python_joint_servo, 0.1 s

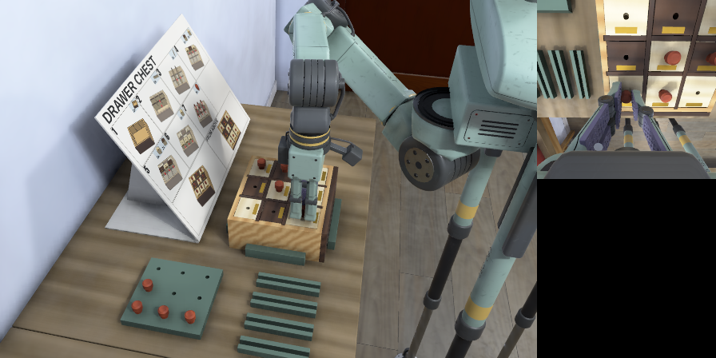R joints 43 111 -57 134 -52 97 -80, 454 153 101, 0 0 -100, 0 -100 0, 14. Torso joints 578. Base. Camera 383 802 720, 16 -74 -65, -98 -21 0
arm.servo_j([0.744, 1.933, -0.993, 2.341, -0.912, 1.690, -1.399])
arm.gripper.move(0.014)
torso.move(0.578)
base.move(0.000, 0.000, 0.000)

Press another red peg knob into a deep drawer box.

arm.servo_j([0.743, 1.928, -1.005, 2.350, -0.923, 1.682, -1.397])
arm.gripper.move(0.007)
